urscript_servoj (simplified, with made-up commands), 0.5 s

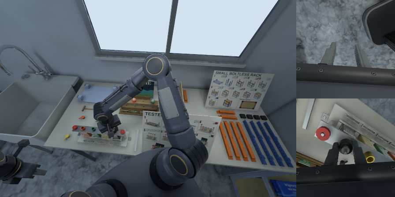R joints -12 57 34 105 -58 56 -102, 373 45 133, 0 -1 -100, -9 100 -1, 29. L joints 35 9 1 122 -26 40 -46, 298 401 183, 0 0 -100, -50 -86 0, 40. Torso joints 591. Base. Head -25 52. Camera 40 -30 798, 56 -26 -79, -42 -91 0
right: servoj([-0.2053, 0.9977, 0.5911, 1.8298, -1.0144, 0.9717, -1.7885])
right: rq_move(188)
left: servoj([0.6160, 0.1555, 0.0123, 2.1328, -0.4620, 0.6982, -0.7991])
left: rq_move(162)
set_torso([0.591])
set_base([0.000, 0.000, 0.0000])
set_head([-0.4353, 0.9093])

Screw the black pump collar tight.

right: servoj([-0.3517, 0.9340, 0.3829, 1.8279, -0.8336, 0.8446, -0.7354])
right: rq_move(211)
left: servoj([0.6159, 0.1567, 0.0123, 2.1323, -0.4620, 0.6977, -0.7990])
set_base([0.000, 0.000, 0.0001])
set_head([-0.4332, 0.9086])
